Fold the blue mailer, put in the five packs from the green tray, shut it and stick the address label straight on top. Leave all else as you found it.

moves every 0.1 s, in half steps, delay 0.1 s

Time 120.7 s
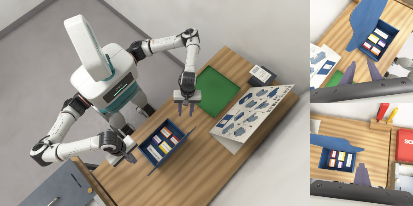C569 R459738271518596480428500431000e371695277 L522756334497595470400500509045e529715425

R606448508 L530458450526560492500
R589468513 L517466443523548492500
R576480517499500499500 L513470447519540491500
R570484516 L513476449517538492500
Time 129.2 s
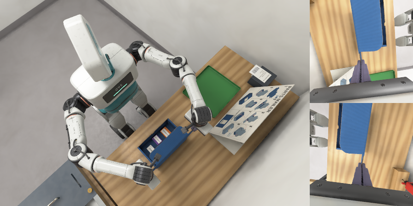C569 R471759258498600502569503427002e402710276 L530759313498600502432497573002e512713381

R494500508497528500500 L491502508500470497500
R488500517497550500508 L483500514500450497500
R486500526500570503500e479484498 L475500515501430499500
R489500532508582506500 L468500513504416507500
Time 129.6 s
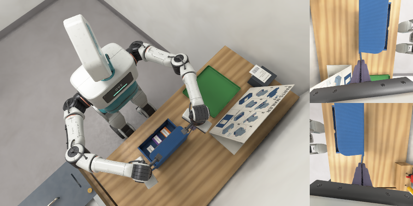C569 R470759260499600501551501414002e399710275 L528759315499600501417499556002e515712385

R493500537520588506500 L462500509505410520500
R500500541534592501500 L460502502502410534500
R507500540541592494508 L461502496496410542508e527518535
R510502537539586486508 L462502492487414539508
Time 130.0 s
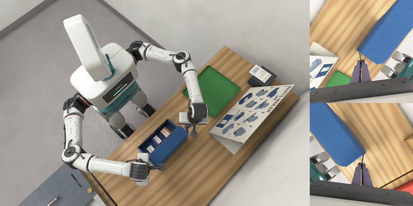C569 R468759268501599514488514402005e396709274 L520759317486599500401486493004e517713388

R512504533532578481508 L465504492482422533508
R508506529519562482508e419508480 L469508493482438522508
R502510523505548487508 L476510498488454508508
R488520525493526487500 L473520512486476494500
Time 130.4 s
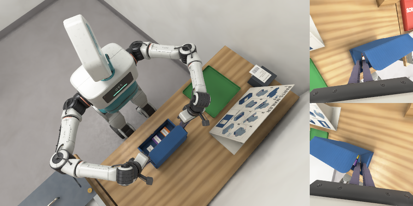C569 R470759275525593527442537427010e381712269 L513759315472593476425463445010e526716404

R472532532484502482500 L468534527481496482508
R468540530479492481508 L469542532479508481500
R474540525482492484500 L475542526484510482500
R481542521483492485500 L481544521488508484500
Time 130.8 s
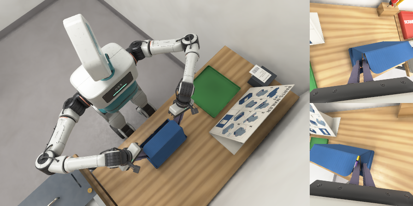C569 R466763282540591514441537428011e365713268 L506763320485591460425463444011e530717419

R484544518482492487500 L482546516488508484500
R484544515482492490500 L485546514488508484500
R488540514483492488500 L487542512488508484500
R490538512485494490500 L488540511488506484500
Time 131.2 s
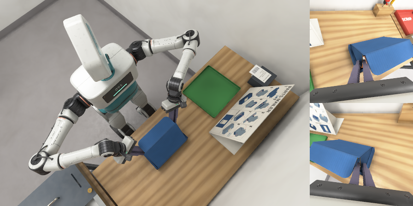C569 R461772286549587503448531420011e355717268 L502771325495587451418468452011e531720428

R493536510486494491500 L491540508489506486500
R496532507488496493500 L494534505492506488500
R497524506490496493500 L494528503495504491500e501504507
R500514503 L496516501497502494500
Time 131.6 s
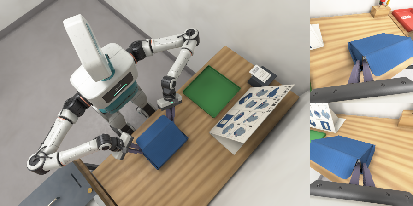C569 R459779288556583494453525415011e351721268 L500779327503583444413474457011e532724432

R501506501500498500508 L499508499
hold
hold
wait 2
R501502501500500500512
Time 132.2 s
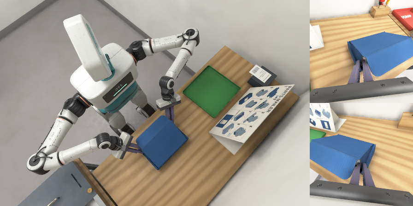C569 R459781289557582493455524414011e350722268 L499780327505582443412476458010e531723432

hold
hold
R501500501
hold
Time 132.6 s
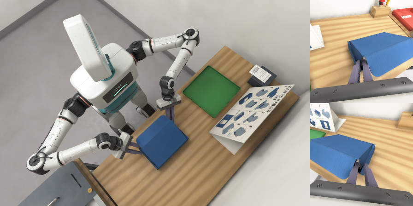C569 R459781289557582492454524414022e350723268 L500780327505582443413476458010e531724433

hold
R503498500
R497496497
R489488497
R479472498
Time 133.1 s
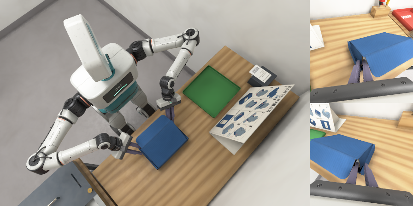C569 R458781288557582493454524414022e349723268 L500780327505582443413476458010e531723433

R472462499
R466456499
R462458495
R459466486
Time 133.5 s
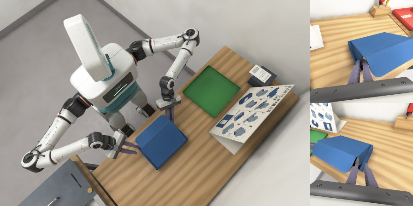C569 R451772288557581492455524414023e342723271 L500780327505582443412476458010e531723432

R471462481494494505500e476494512
R505444482477482513500e533452497
R537432490467466520540e580424488
R554436505469448526540
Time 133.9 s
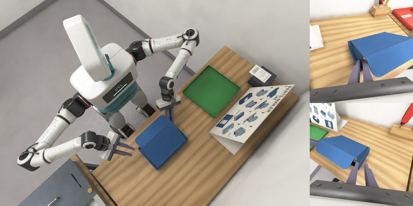C569 R449761285553584489462511408023e339720273 L499781327505582443412476458010e531723432

R556452519479434528540
R551480531498426527540
R545500540509424527540
R541504541512422527525
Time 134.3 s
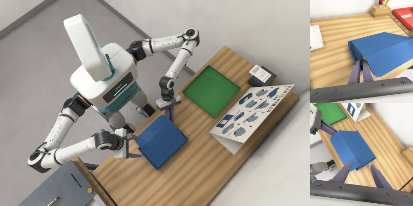C569 R460753290537593504512500401084e361708270 L499781327505582443412477458010e531723432

R540506542513422526500
R543514542513426526500e627502518
R541524538509438522500e618506526
R536538532505464511500e579514519
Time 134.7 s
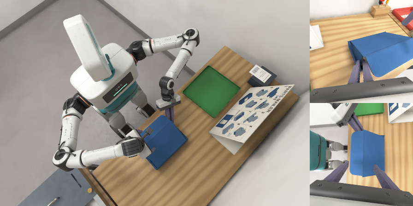C569 R469755299507596527563517424098e388708272 L499781327505582443412477458010e531723432

R525538523501486504500
R511522509
hold
hold
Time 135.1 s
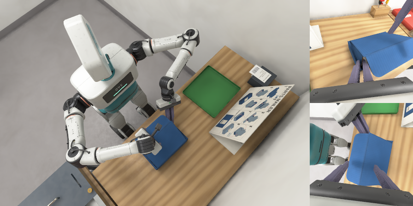C569 R474761303500596529570521432098e400710275 L499781327505582443412477458010e531723432

hold
hold
R504518504503500500500
R505536509504502502500
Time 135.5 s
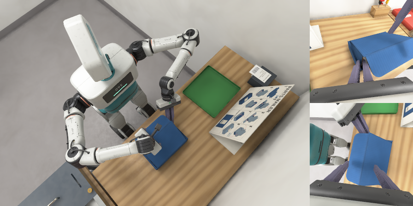C569 R474762303501596529570520432098e400710275 L499781327505582443412477458010e531723432

R505540509503502503500
R504532507503502503500 L500502500499502501513
R503520506
hold
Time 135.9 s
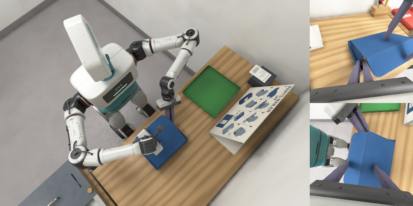C569 R475769305499595531569523431098e401714274 L499781327505582443412476459010e531724432

L500498497500500500500
hold
hold
L500496497
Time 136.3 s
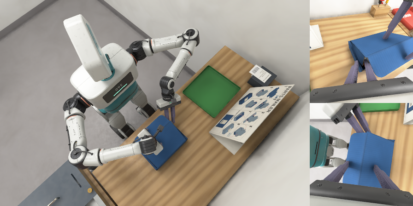C569 R475769305500595530568522431098e401714274 L500781327505582443412476459023e531724432

L501494501
L504490507
L504478519
L503462527
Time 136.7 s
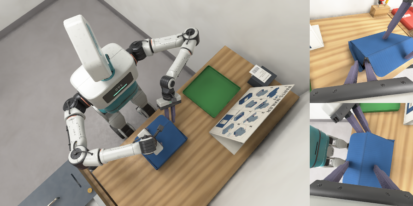C569 R475769305500595531569523431098e401714274 L500780329504582443412476459023e531724433

L505454534
L509452538
L514462541
L524470538501498501500
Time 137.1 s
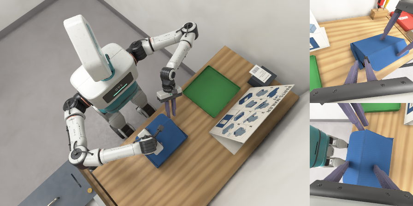C569 R475769305500595531569523431098e401714274 L501770336505582442412476459023e530722442

L550470516508488509500
L575466490517478515500
L590464470522474518500e505466444
L591468456523472519540e503460421
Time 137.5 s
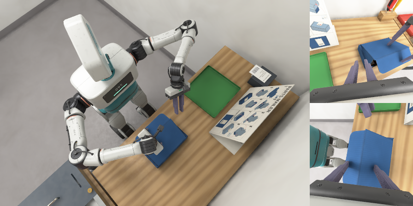C569 R475769305499595531569523431098e401714274 L514763338504586450419473447023e529721445

L563494427521482516540
L529524399519496512540
L511542386518502510540
L504546387517504509540
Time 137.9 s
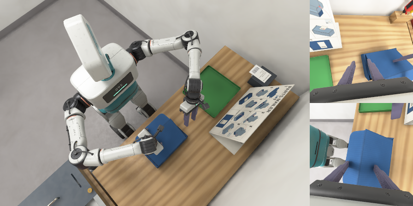C569 R475769305499595531569523431098e401714274 L525763320497594465428473436058e529715422

L502542400512504507530
L501534414511504506500
L502530424510502505500
L501526436507502504500
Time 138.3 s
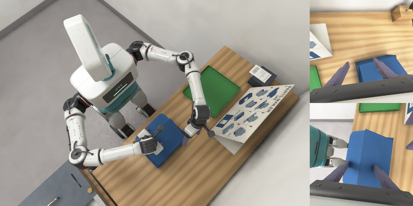C569 R475769305499595531569523431098e401714274 L526771300488596476428475435095e521718392

L502522449506502503500
L501516466504502502500
L499508484
hold
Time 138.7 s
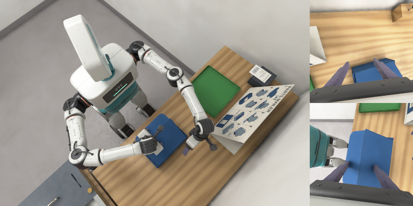C569 R475769305499595531569523431098e401714274 L526775290484597480428475435095e508722372

hold
L499504499
L480528497501498501500
L462556497506496503500
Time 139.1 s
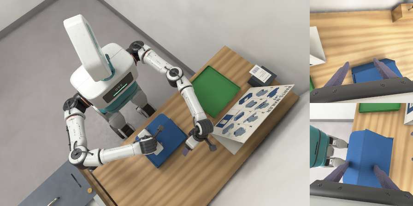C569 R475769305499595531569523431098e401714274 L525776290485597480428476435095e508722372

L451578497506496503500
R499504501497500497485 L450586500504498504500
R503516503477504481500 L459566509
R507528504456506462473 L468540516
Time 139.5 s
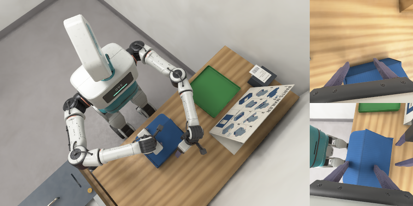C569 R475770305502596528569518430098e401714273 L515793290483597484430476433095e511729374

R508522503455506458500 L480518514
R510516496464508465488
R513514491473508471500e476478503 L500502500
R512512489475508474493
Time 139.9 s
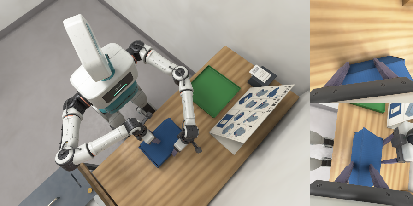C569 R477775305531595496564476427060e390708272 L511796292483597483430476433095e515731378

R509508492481506480500
R506506495488504487500 L499500501500500500500
R506504495493502493500
hold
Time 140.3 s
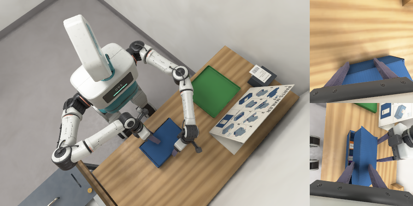C569 R478776304543589483557458429054e388705273 L511796292483597483430476433095e515731378

hold
R506510500499500499500 L504500502
R506516503499500499497 L507500502
R503520506503500506500 L506500500
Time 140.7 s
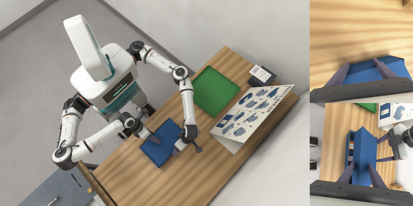C569 R479777304545588482556457430054e388706273 L512796292483597483430476432095e515731378

R497520506511498512505 L503500500
R493518510521494519500
R488516517527494526515
R485516519529494528500
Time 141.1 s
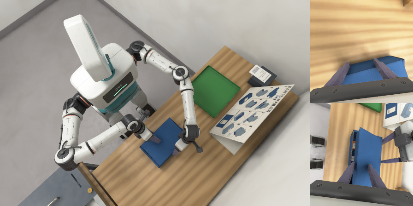C569 R478780306536593491562469428051e390708272 L512796292483597483430476433095e515731378

R482518519529492528529 L504494502
R485522514525492523500 L515464505
R493522507521494519500 L529430514
R496522504517496515500 L552414544
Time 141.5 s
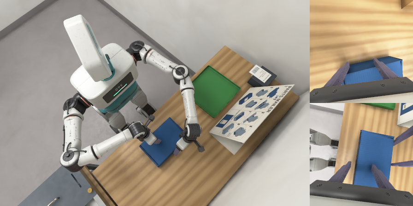C569 R475783309519598510569493428080e393713271 L515791293483597483430476433095e515729379

R497520503511496512500 L571418576
R499516501507498507500 L580434603500506494500
R499506501503502503500 L583454620500514489500e546468608
R500478494503512503500e496482504 L584472630501522480500
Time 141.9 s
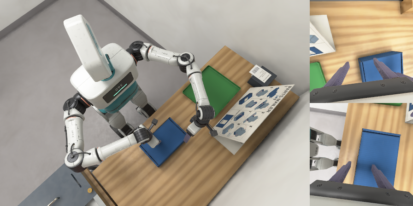C569 R475786309513598517570503429080e396716271 L530774311486598483427478435095e522721392

R503450486504524504500 L582486634501530472460
R508444473504544504500 L579496637503536465460
R511456465504560504460 L578502638503538462460
R513468458505568506460 L579502637503540462500
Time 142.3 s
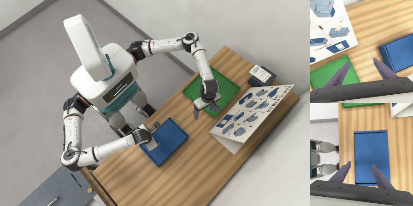C569 R476777305515598515549506413080e394712272 L549771341505599484411497454095e530718421

R513476458505570506460 L581502636501542460500
R511480459504568504460 L584502633501542460500
R511480459504568504460e497476511 L589500627501542458460
R511478459505568506460e501474513 L600500618501546455472
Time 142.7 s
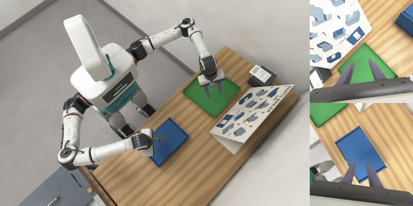C569 R478772296518598511498511401040e393708273 L567771371529593478405526484055e528725452

R511478459504568504500 L608502610501548455500
R511480459504566504500 L616502600502550452500
R511482462504564504500 L619502591500552450500
R508486471503550506500 L612502581500548453500
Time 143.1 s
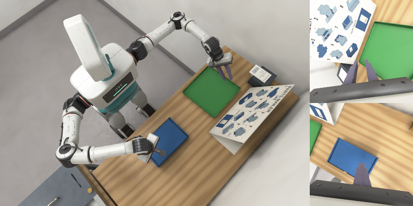C569 R481767287518598505449514415000e393703276 L591772394549579463421558518028e516736476

R505490479501534504500 L601504573500542459500
R502494484501524501500 L594508568500534465500
L590516569500528470500
L586524568501522477500
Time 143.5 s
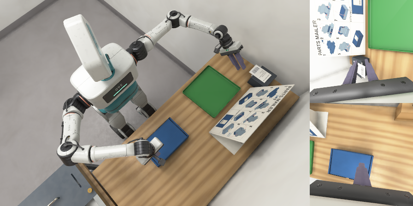C569 R482765282517598502429514431000e395701277 L614773411556563446449577537028e510739483

L572528559500514486500
L554524546500506492500
L529514525
R500500500
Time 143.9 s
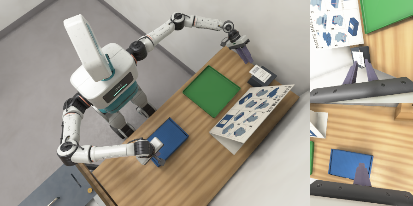C569 R482765282517598502429514431000e395701277 L628779423557557441460582542028e515738477

L501500499
hold
L503504494500500500497
L516518479
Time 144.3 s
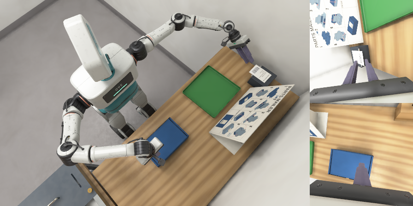C569 R482765282517598502429514431000e395701277 L628779423557557441460582542028e516738476

L531534466
L537540460
L532534464
L522516477
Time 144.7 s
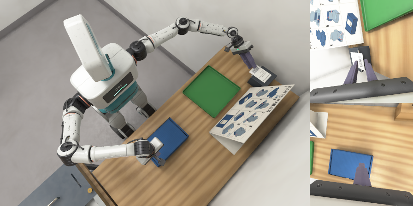C569 R482765282517598502429514431000e395701277 L635786416556558441460582542025e522739468

L513500488
L507490493
L506486495
L504484496
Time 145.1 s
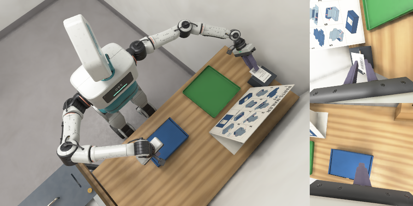C569 R482765282517598502429514431000e395701277 L637786413557557441460582542025e525739463

L501486499
L500494500
L500502500500500500475
L500504500
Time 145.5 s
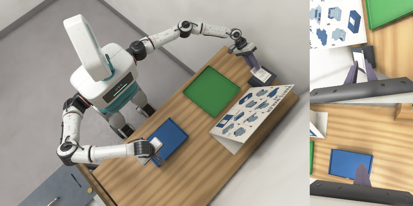C569 R482765282517598502429514431000e395701277 L638784413557558441460582542025e525738462

hold
hold
hold
hold
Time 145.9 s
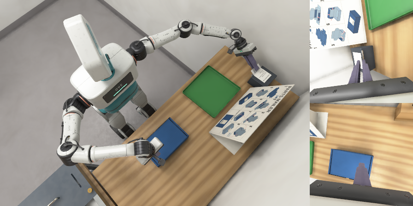C569 R482765282517598502429514431000e395701277 L637784413557558441460582542001e525739462

hold
L503494497
L504484496
L507462488
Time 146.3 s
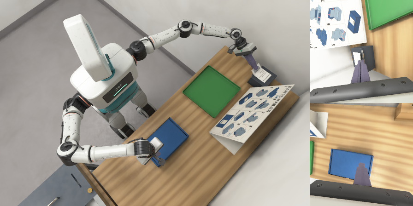C569 R482765282517598502429514431000e395701277 L637783413557558441460582542000e525738462

L508438476
L493412460
L474400443
L447426432
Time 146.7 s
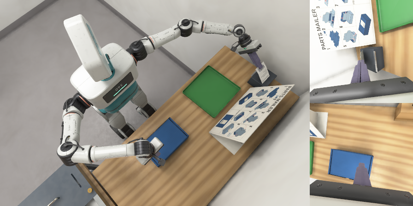C569 R482765282517598502429514431000e395701277 L637767406557558441460582542000e526734461

L426462427501500501500
L408480425503500503500
L391486422503502506500e479500533
L379492421505502509500e484498524
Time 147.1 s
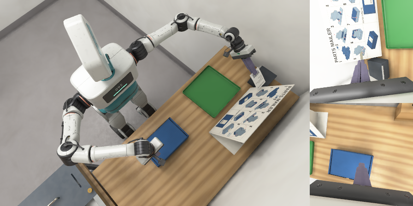C569 R482765282517598502429514431000e395701277 L619758390556559442459581543000e521732469

L375496422508502509500e491496511
L374500424510502510500
L372500425510502510500
L372500425510502510500
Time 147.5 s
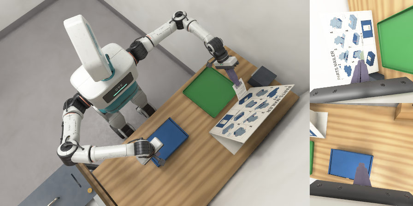C569 R482765282517598502429514431000e395701277 L592757373553566446455576548000e518731472

L372500425509502513500
L372500425509502513500e521454450
L372500425510502510500e520442437
L372500425507502507500e518442431
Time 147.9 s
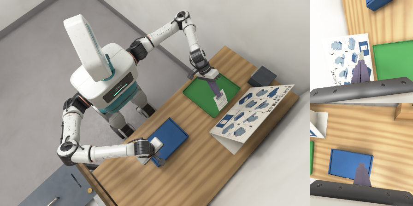C569 R482765282517598502429514431000e395701277 L564756356547573450450569553000e522724465

L374502424e515444423
L376504424
L376506424496500498500
L378508423490500493500e498448392
